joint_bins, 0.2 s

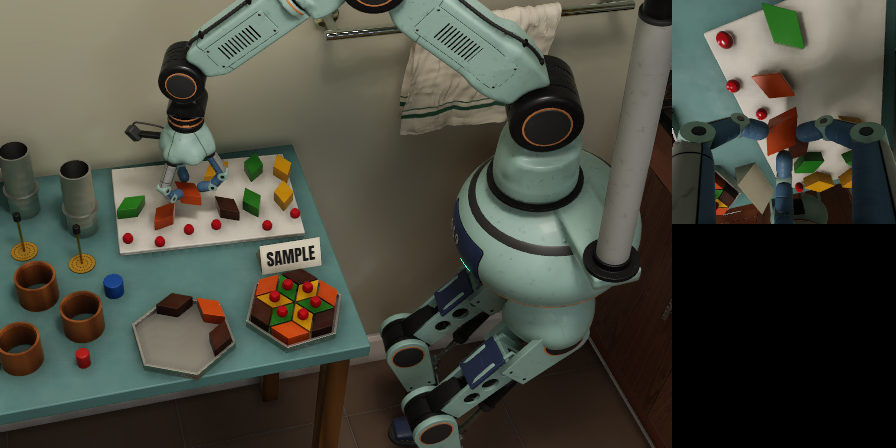R joints 13 38 87 3 46 123, 530 -125 83, 0 0 -100, -73 -68 0, 31, tips 0 -26 133, 19 11 132, -19 11 132. Torso joints 250. Base. Camera 638 1125 1248, -21 -68 -70, -97 22 8

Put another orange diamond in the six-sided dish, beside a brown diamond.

110 125 132 124 125 121 29 128 128 128 128 128 128 128 128 128 128 128 128 128
